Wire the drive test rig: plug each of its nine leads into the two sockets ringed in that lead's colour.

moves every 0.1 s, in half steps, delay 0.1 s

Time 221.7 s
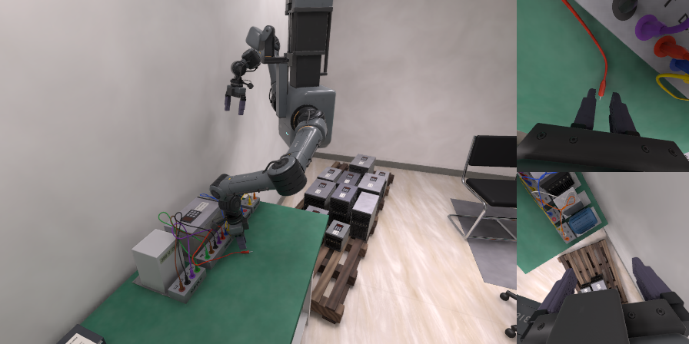C526 R464586600483598492426493567094e515508675 L479695467519598501494500600025e519593429

L502538499499500498500
L500528500
L498520501
L500510500
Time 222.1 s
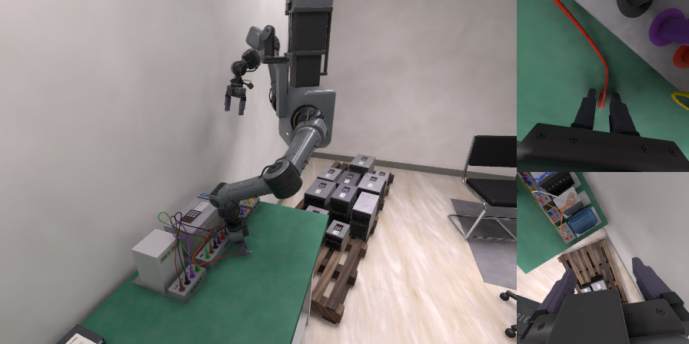C526 R465586600484598492426493567094e515508675 L480703467521598501495500600025e516597431

hold
hold
L500500500500500500475
hold
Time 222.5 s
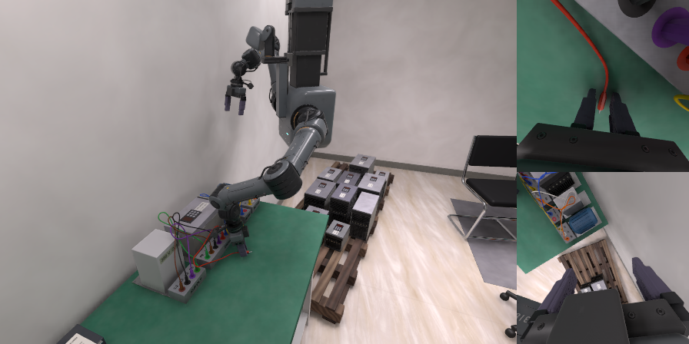C526 R465586600484598492426493567094e515508675 L480703467521598501494500600025e516597431

hold
hold
hold
hold
hold
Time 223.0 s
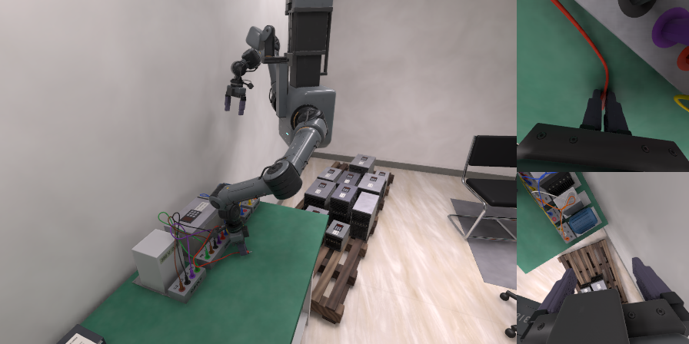C526 R465586600484598492426493567094e515508675 L480703467521598501494500600010e516597431

hold
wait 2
L498474501501500504500
L496446499504500511500
L490432497509498531500
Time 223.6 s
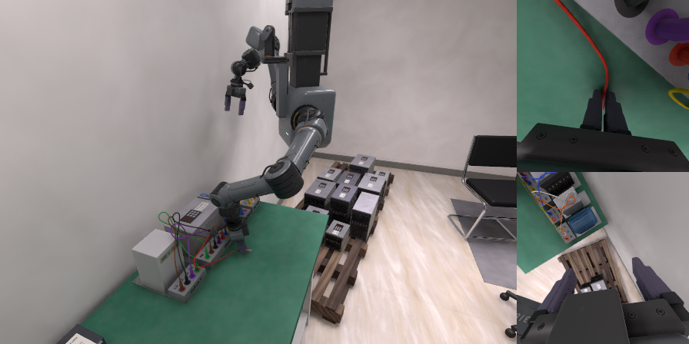C526 R465586601484598492426493567094e515508675 L479699468518598502495499600010e517596431

L485432501514496552500
L486446507517496564500
L486462514520498569500
L493474528519502565500
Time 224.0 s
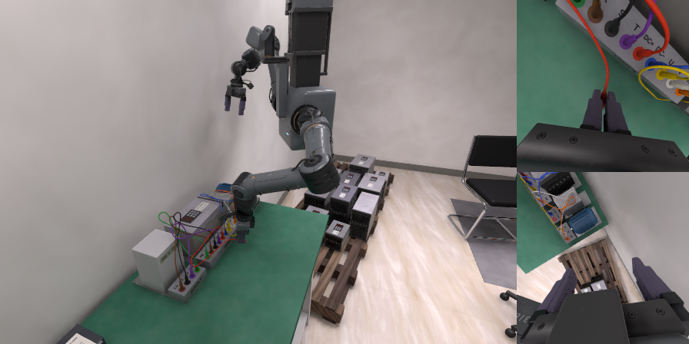C526 R465586600484598492426493567094e515508675 L476686469473595514496484599010e550586422

L507482542515504560500
L513486555513506555500
L521488565510508552500
L529492575507510550500
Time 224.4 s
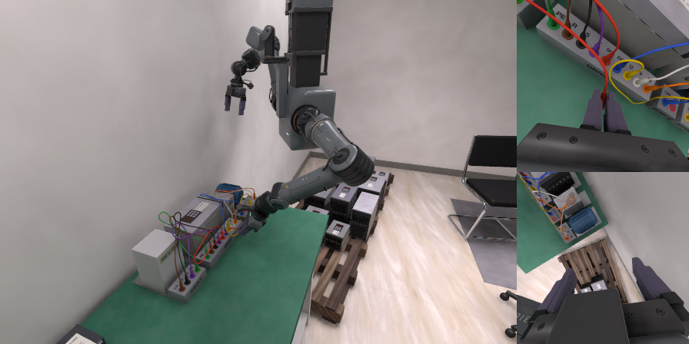C526 R465586600484598492426493567094e515508675 L478682480439575525509476597010e565582423

L534496583505510549500
L540498594503512550500
L545500601500512549500e431612514
L549500608497510550500
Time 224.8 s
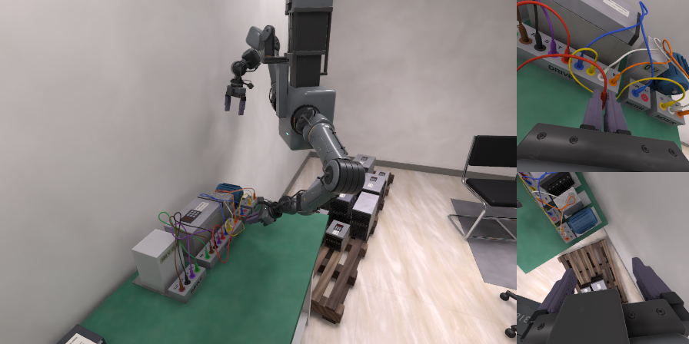C526 R465586600484598492426493567094e515508675 L485681497421552532524478595010e559591423

L549498612495510551500
L525502612490510542500e475638566
L490504603484510531500e494606561
L453508576487508517500e486568545
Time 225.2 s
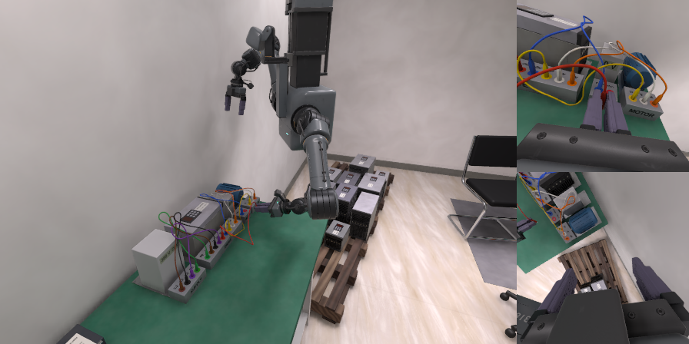C526 R465586601484598492426493567094e515508675 L492681521410526536536494593010e548621433

L430512548
L432508529
L452504519
L476502511
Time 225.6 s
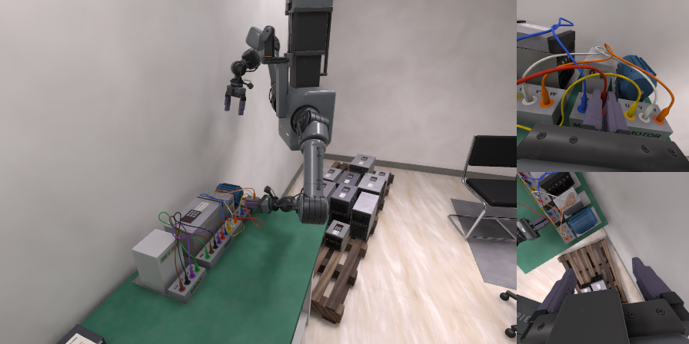C526 R464586600483598492426493567094e515509675 L478683531410522538539500592010e543631441

hold
hold
hold
hold
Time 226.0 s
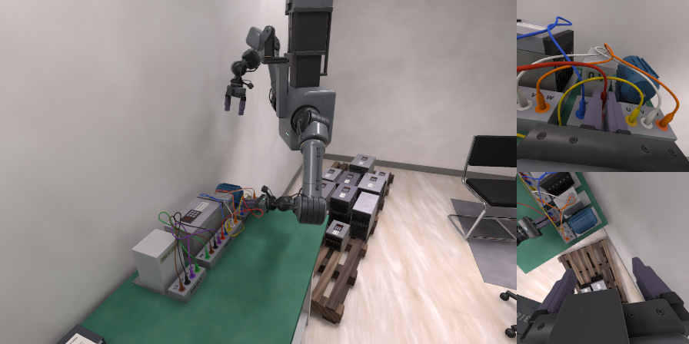C526 R465586600484598492426493567094e515509675 L477683532410523538539500592010e541632441

L500506500
L500512500
L500514500
L500514500
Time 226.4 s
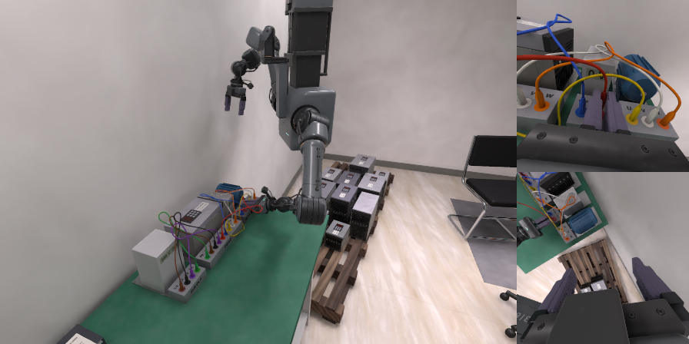C526 R465586600484598492426493567094e515509675 L477685532410523538539500592010e541633442

L504514499
L508514497
L508512497
hold
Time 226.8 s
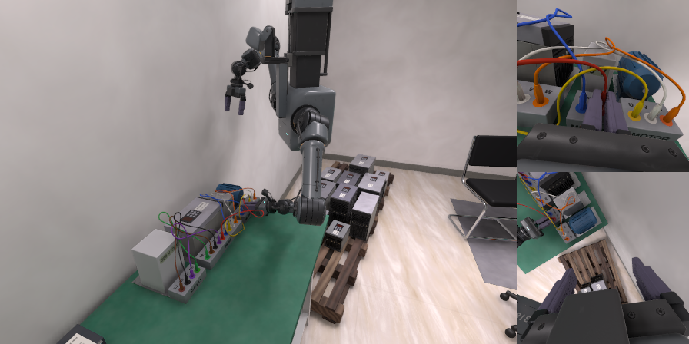C526 R464586601483598492426493567094e515509675 L477687532410521538539500592010e542634443

hold
L504514499
L504522499497498497500
L506524498496498495500
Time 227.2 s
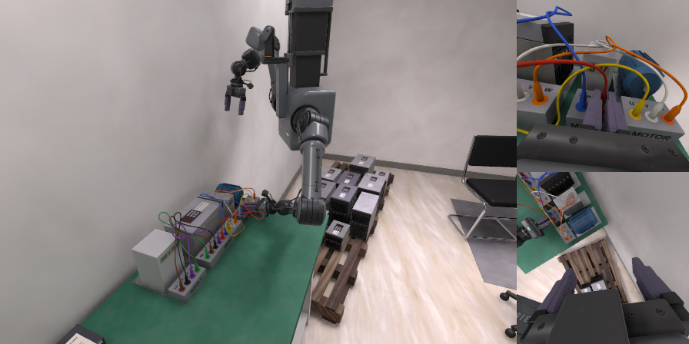C526 R465586600484598492426493567094e515509675 L477689532410521537538500592010e542635444

L506526498
L508526497
L508526497497500492500
L506518498498500494500
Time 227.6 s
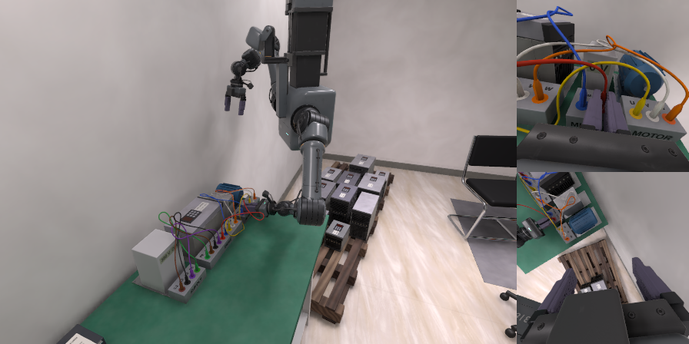C526 R464587600483598492426493567094e515509675 L477689532409520537538499593010e542635444

L504512499
L502510499
hold
hold
